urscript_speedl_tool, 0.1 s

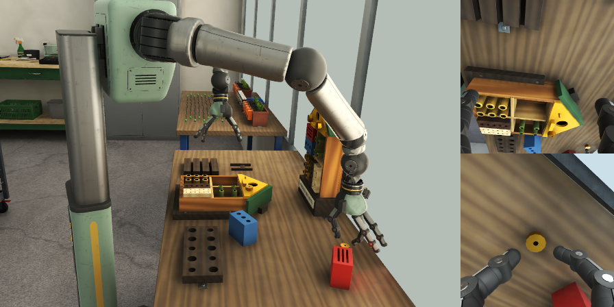R 369 611 1024, 3 100 -3, 71 -4 -70, 36, tips 0 -28 145, 23 102 129, 0 26 147, -23 103 129. L -19 477 1532, 5 95 -30, 99 0 15, 126, tips 0 76 145, 23 -102 130, 0 -74 147, -23 -102 129. Base. Camera 659, 1 33 94, 100 -4 0

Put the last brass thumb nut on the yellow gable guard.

speedl(in_tool([-0.003, -0.006, 0.091, 0.00, 0.00, 0.00]), a=5) # right
rq_move(180) # right
set_thumb([0.000, 0.000, 0.000]) # right
set_index([0.000, 0.000, 0.000]) # right
set_middle([0.000, 0.000, 0.000]) # right
set_ring([0.000, 0.000, 0.000]) # right
speedl(in_tool([0.000, 0.000, 0.000, 0.00, 0.00, 0.00]), a=5) # left
rq_move(0) # left
set_thumb([0.000, 0.000, 0.000]) # left
set_index([0.000, 0.000, 0.000]) # left
set_middle([0.000, 0.000, 0.000]) # left
set_ring([0.000, 0.000, 0.000]) # left
set_base([0.000, 0.000, 0.00])
